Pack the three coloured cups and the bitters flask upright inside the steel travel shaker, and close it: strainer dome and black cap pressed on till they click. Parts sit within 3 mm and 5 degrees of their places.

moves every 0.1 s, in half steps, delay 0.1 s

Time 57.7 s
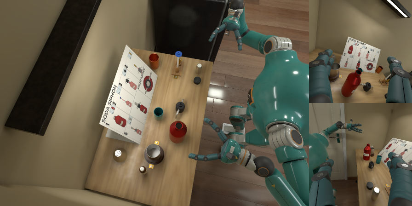C568 R576734423465507407407486534126t500425646i512574647m488574647e627798483 L533715299412507546540462583126t500575645i512426647m488426647e632739222

hold
B502498505
B506492517
B512484533
B518477547
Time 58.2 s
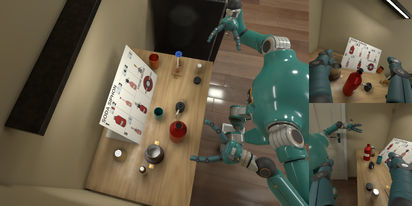C568 R571734422469507405405486529126t500425646i512574647m488574647e619798485 L535715296409507542536461585126t500575645i512426647m488426647e637739225

B523473557
B525471562
B525471562
B523473557
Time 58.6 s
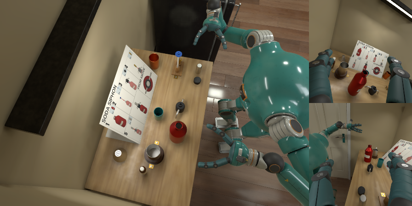C568 R552734421487507401402486512126t500425646i512574647m488574647e588798491 L539715291403507524520462590126t500575645i512426647m488426647e654739238

B519478548
B513484534
B507491519
hold
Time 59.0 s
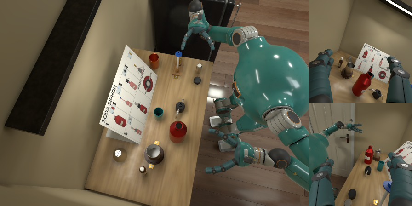C568 R541734418499507400401486500126t500425646i512574647m488574647e569798492 L543715287401507513510462592126t500575645i512426647m488426647e662739248

hold
hold
hold
hold
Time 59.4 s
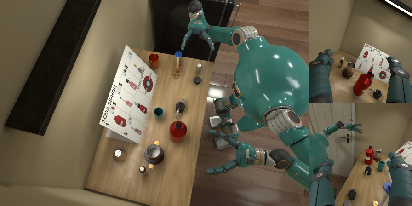C568 R541734418498507400401486501126t500425646i512574647m488574647e569798492 L543715287401507514510462592126t500575645i512426647m488426647e662739248

hold
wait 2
R499500498
R500500493503498498500
R499498484508496498500
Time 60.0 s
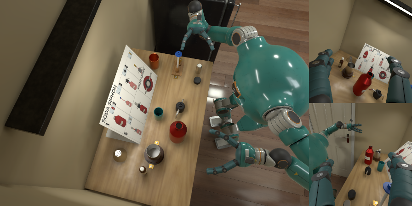C568 R541734417499508400401487500126t500425646i512574647m488574647e569797492 L543715287401507513510462592126t500575645i512426647m488426647e662739248

R497496476510496496500e470478497
R496496470512496497500e461474494
R497498464517494494500e458462497
R497500460522496494500e455452499
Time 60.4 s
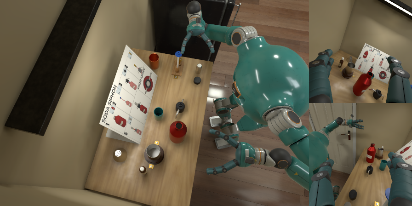C568 R541734411503518402401490495126t500425646i512574647m488574647e561791492 L543715287401507513510462592126t500575645i512426647m488426647e662739248

R495500458525498494500e453444500
R493500458526500493500e451434500
R490502457531504493500e453426500
R488504461534508493500e456418501
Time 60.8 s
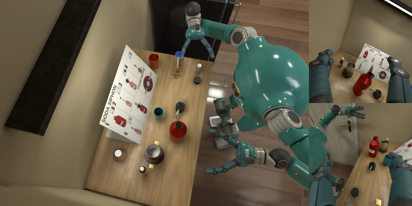C568 R539734401505537407400497493126t500425646i512574647m488574647e550776492 L543715287401507513510462592126t500575645i512426647m488426647e662739248

R484504466535514495500e464412503
R477506474533520496500
R471504483532526499500
R467502492532530499500e489402505
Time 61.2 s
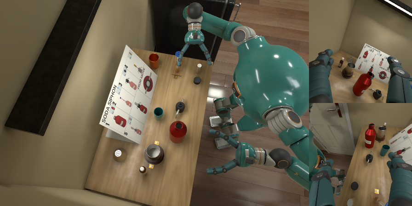C568 R534736396494560420400500507126t500425646i512574647m488574647e543757492 L543715287401507513510462592126t500575645i512426647m488426647e662739248

R462498502529536498500e501404513
R457494514526542500500e512408516
R454488524521544504500e517416513
R451482535517546504500e526426515
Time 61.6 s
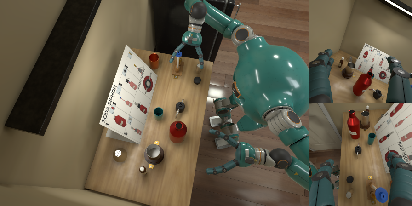C568 R524735399473574439407496536126t500425646i512574647m488574647e545736494 L543715287401507513510462592126t500575645i512426647m488426647e662739248

R452480544512546504500e534430517
R455478549509546504500e537438517
R460474553505544504500e537452517
R465474554500542504500e535462516
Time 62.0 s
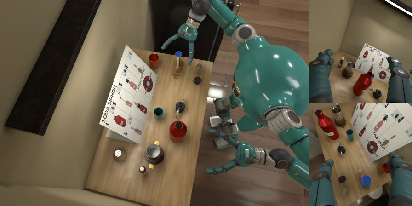C568 R514730410453577457425491566126t500425646i512574647m488574647e553723498 L543715287401507513510462592126t500575645i512426647m488426647e662739248

R470474554499540506500e538468519
R475476551499536506500e534470514
R479480546498530504500e529480513
R485482540497524502500e523488511
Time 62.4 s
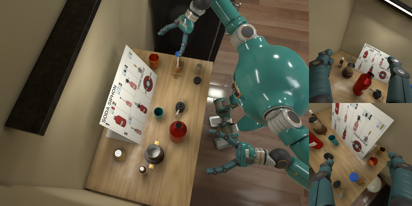C568 R508725422440575471446490584126t500425646i512574647m488574647e560717502 L543715287401507514510462592126t500575645i512426647m488426647e662739248

R489488532497520502500e520490509
R492492521497514502500e512494504
R496494512498508501500e508494502
Re503498501
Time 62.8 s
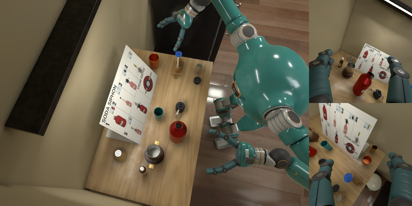C568 R506723427437574476456491589126t500425646i512574647m488574647e564716503 L543715287401507514510462592126t500575645i512426647m488426647e662739248

hold
hold
hold
R489518502t500507500i500493500m500493500
R476538503t500512500i500488500m500488500
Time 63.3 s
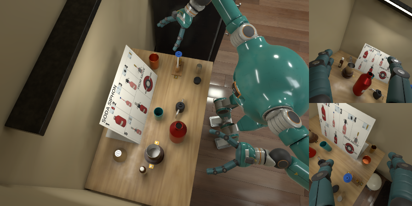C568 R505723427437574476456491589126t500425646i512574647m488574647e564716503 L543715287401507513510462592126t500575645i512426647m488426647e662739248

R462554507502498499500t500511500i500489500m500489500
R454566509t500509499i500490499m500490499
R451572511t500507500i500489500m500489500
R453574512501498502500t500506500i500489500m500489500
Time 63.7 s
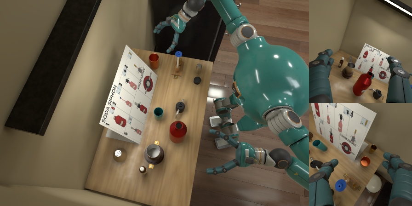C568 R497736429437574476455491589104t500439646i512559647m488559647e565720505 L543715287401507514510462592126t500575645i512426647m488426647e662739248

R463578513503496501500t500506500i500488500m500488500
R473582514t500506500i500496500m500496500
R485580514t500507500i500496500m500496500
R494574513500498500500t500508500i500497500m500497500
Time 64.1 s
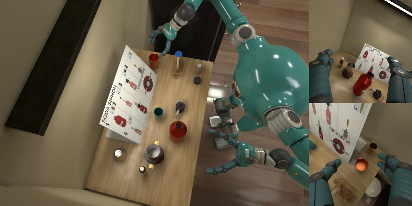C568 R489753432438575476454489588086t500446646i512549647m488549647e567723507 L543715287401507514510462592126t500575645i512426647m488426647e662739248

R499552510t500498500i500498500m500498500
R501530506t500501500i500494500m500494500
R499518503t500503500i500498500m500498500
R499512503502500499500i500499500m500499500
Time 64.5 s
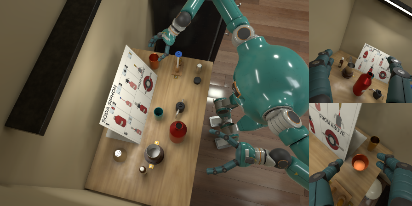C568 R489764434438575476453489588079t500448646i512545647m488545647e569724509 L543715287401507514510462592126t500575645i512426647m488426647e662739248

Rt500503500i500499500m500499500
Rt500505500i500496500m500496500
Rt500500499i500499500m500499500
Rt500501500i500502500m500502500
Ri500503500m500503500
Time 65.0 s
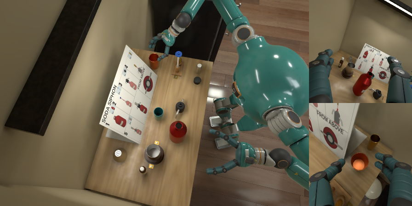C568 R489765434438575476453489587073t500454646i512544647m488544647e569724509 L543715287401507513510462592126t500575645i512426647m488426647e662739248

hold
hold
R492522495t500504500i500496500m500496500
R485542491498500501500i500495500m500495500
R486546492t500504500
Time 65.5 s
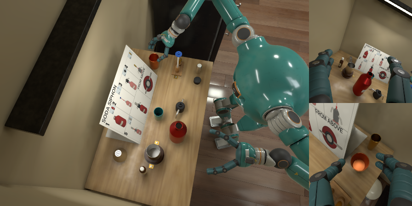C568 R487769433438575476453489587069t500456646i512542647m488542647e567726508 L543715287401507513510462592126t500575645i512426647m488426647e662739248

R491538496i500498500m500498500
R496522498t500506499i500496499m500496499
Rt500501500i500499500m500499500
Rt500505500i500496500m500496500
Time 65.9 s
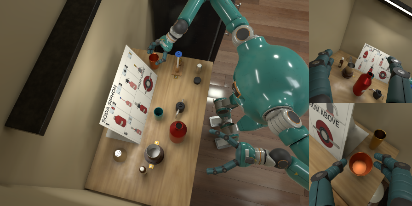C568 R486775432438575476453489587061t500460645i512539646m488539646e565728508 L543715287401507513510462592126t500575645i512426647m488426647e662739248

Rt500504500i500496500m500496500
Rt500505500i500495500m500495500
Rt500502500i500499500m500498500
Rt500505500i500497500m500496500
Rt500508498i500495499m500494499
Rt500509498i500494499m500493499
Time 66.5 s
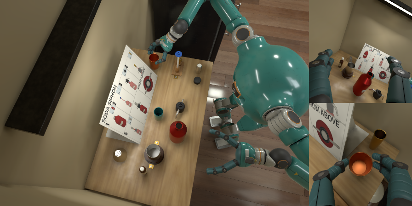C568 R486775432438575476453489587053t500465646i512535647m488536647e565728508 L543715287401507513510462592126t500575645i512426647m488426647e662739248

Rt500509498i500494499m500491499
Rt500507499m500491499
Rt500505499i500499500m500492499
Rt500503500i500501501m500493500
Rt500502500i500503501m500494500
R501496502t500501500m500495499
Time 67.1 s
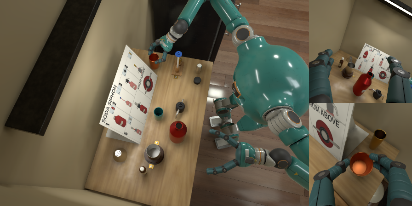C568 R486775432438575476453489587050t500466645i512530646m488537647e565728508 L543715287401507513510462592126t500575645i512426647m488426647e662739248

R506474501t500501500i500503500m500496499
R511448498500496500500t500501500e513478502
R513422490500494500500t500502500m500496500
R516406481500494500500t500504500i500499500m500494500
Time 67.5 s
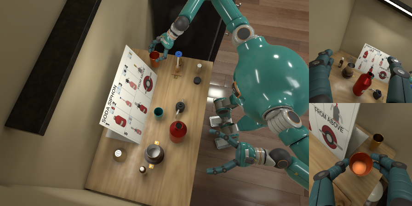C568 R488764432438574474451489586052t500465646i512532646m488536647e567724508 L543715287401507513510462592126t500575645i512426647m488426647e662739248

R517408463500492500500t500506499i500497500m500493499
R514414447500492500500
R512430427502492499500m500494499
R510444414500492500500t500504499i500501500m500495499
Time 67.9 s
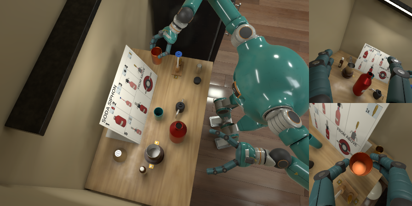C568 R491746420440575471446489583050t500466646i512530646m488536647e558722502 L543715287401507513510462592126t500575645i512426647m488426647e662739248

R506458407500492500500t500502500e431486437
R506466403500492500500i500502500m500496500
R506476398501492502500t500501500
R504484399501492502500
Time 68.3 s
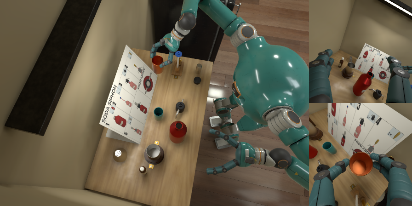C568 R493738398442575468441489580052t500465646i512531646m488536647e542720486 L543715287401507513510462592126t500575645i512426647m488426647e662739248

R501488398500492500500t500503499m500495499
R500490397498492501500e457486414
R498492398498492501500t500504499m500495499e464488414
R498494398498490501500i500499500m500495499e470490413
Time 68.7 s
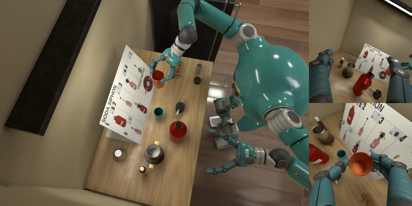C568 R492736376444575464436489576051t500465645i512532646m488536647e532717467 L543715287401507513510462592126t500575645i512426647m488426647e662739248

R496496394500490500500t500505499m500494499e474492408
R495496395500490500500e479494405
R494500398498490501500i500499500e486496408
R491504398499490503500e492496411
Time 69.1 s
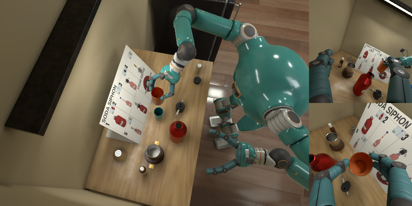C568 R491735352447575460431489571051t500466645i512531646m488536647e527716446 L543715287401507513510462592126t500575645i512426647m488426647e662739248

R488504397499490503500t500504500
R488508397498490501500
R485514403500490500500m500495500
R485520411500490500500t500503500i500501500
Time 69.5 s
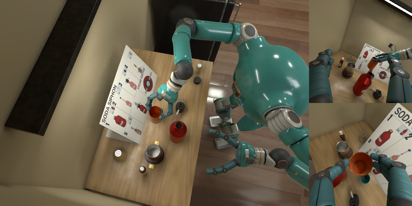C568 R488737330450575457425488566051t500465646i512530646m488536647e527717426 L543715287401507513510462592126t500575645i512426647m488426647e662739248

R486524436498492501500
R489522467t500502499m500496499
R493514485498498501500i500502500
R498508492
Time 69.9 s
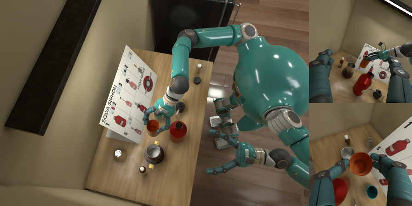C568 R486742320452575455423488563052t500465645i512531646m488536647e528720417 L543715287401507513510462592126t500575645i512426647m488426647e662739248

Rt500503500i500501500m500495499
Rt500506499i500498499m500493499
hold
Rt500507499i500497500
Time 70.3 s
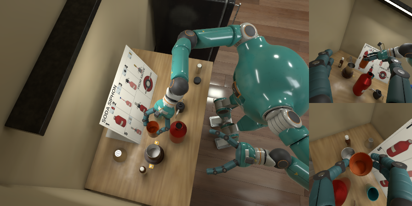C568 R486742320452575454423488563051t500466645i512531646m488536647e528720417 L543715287401507514510462592126t500575645i512426647m488426647e662739248

Rt500506499
Rt500505499
Ri500501500m500494499
Rt500503500m500495500
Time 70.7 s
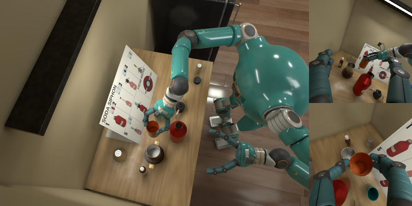C568 R486742320452575454423488563050t500466645i512529646m488536647e528720417 L543715287401507513510462592126t500575645i512426647m488426647e662739248

R500500496t500502500i500502500m500496500
R499502472i500502500
R499504449m500495499e519492444
R499506430i500500501m500494499
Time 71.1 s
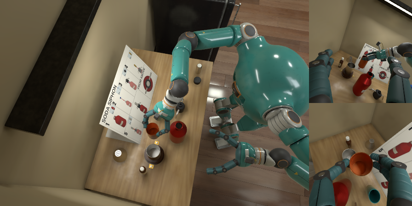C568 R485743314452575454423488562051t500465646i512531646m488536647e530720411 L543715287401507513510462592126t500575645i512426647m488426647e662739248

R499506426500500500500t500504499i500499500
R501510436t500505499m500494499
R501514455
R500518474t500504500
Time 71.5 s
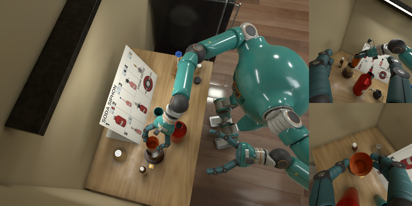C568 R485745300452575455423488562050t500466645i512531646m488536647e538721395 L543715287401507513510462592126t500575645i512426647m488426647e662739248

R500522488m500495499
R500524496i500501500
R499526498t500503499
R498538501
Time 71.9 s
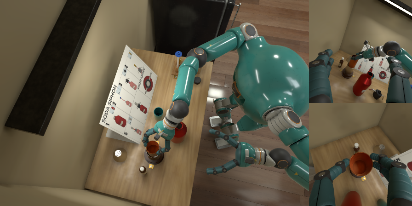C568 R485751299452575454423488562051t500465646i512531646m488536647e537724394 L543715287401507514510462592126t500575645i512426647m488426647e662739248

R498552501t500502500m500496500
R500558500t500503499m500495499e487526510
R500558500t500505499i500499500m500494499e489524509
R501548502e490520504
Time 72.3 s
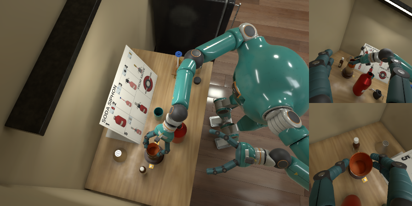C568 R485763299452575454423488562051t500465645i512531646m488536646e535730396 L543715287401507513510462592126t500575645i512426647m488426647e662739248

R500534500t500504500m500495500
R500516500t500501500m500498500
Rt500499500i500501500m500501500
Rt500497500i500503500m500502500
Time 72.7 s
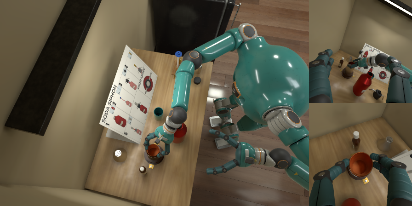C568 R485767299452575454423488562052t500465646i512530646m488536647e534732397 L543715287401507513510462592126t500575645i512426647m488426647e662739248

Rt500496500i500505500m500503500
Rt500495500i500507500m500504500
Ri500507500m500502500
hold
